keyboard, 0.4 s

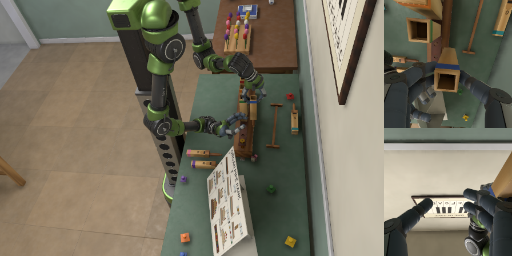R 72 1188 1023, 87 -47 -12, 19 9 98, 47, tips 0 -32 145, 12 32 146, -12 32 147. L 134 1155 1126, -3 100 -1, 99 3 -16, 26, tips 0 20 144, 12 -23 146, -12 -22 146. Base. Camera 1481, -11 76 64, 99 14 0

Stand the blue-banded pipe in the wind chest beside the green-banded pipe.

L> f1 w1 x15
